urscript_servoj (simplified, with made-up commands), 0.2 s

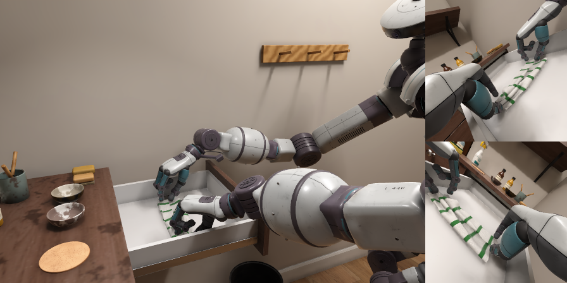R joints 83 -1 -45 69 46 -51 -20, 877 273 767, 23 25 -94, 46 82 33, 8, tips 21 38 153, 23 78 155, 9 55 92. L joints 89 81 -81 118 4 -43 91, 718 442 766, 41 3 -91, -90 -13 -41, 8, tips 22 -38 153, 23 -78 155, 9 -55 93. Torso joints 333. Camera 362 1091 1275, 36 -88 -31, -92 -38 -1
right: servoj([1.4470, -0.0245, -0.7842, 1.2076, 0.8057, -0.8975, -0.3513])
right: rq_move(239)
right: set_thumb([0.021, 0.038, 0.153])
right: set_index([0.023, 0.078, 0.155])
right: set_middle([0.009, 0.055, 0.092])
left: servoj([1.5472, 1.4170, -1.4157, 2.0659, 0.0640, -0.7523, 1.5806])
left: rq_move(238)
left: set_thumb([0.022, -0.038, 0.153])
left: set_index([0.023, -0.078, 0.155])
left: set_middle([0.009, -0.055, 0.093])
set_torso([0.333])

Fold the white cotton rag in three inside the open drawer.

right: servoj([1.4479, -0.0256, -0.7842, 1.2066, 0.8053, -0.8980, -0.3505])
right: set_index([0.024, 0.078, 0.155])
left: servoj([1.5517, 1.4173, -1.4152, 2.0642, 0.0800, -0.7498, 1.5707])
left: rq_move(237)
left: set_thumb([0.022, -0.037, 0.153])
left: set_index([0.024, -0.079, 0.155])
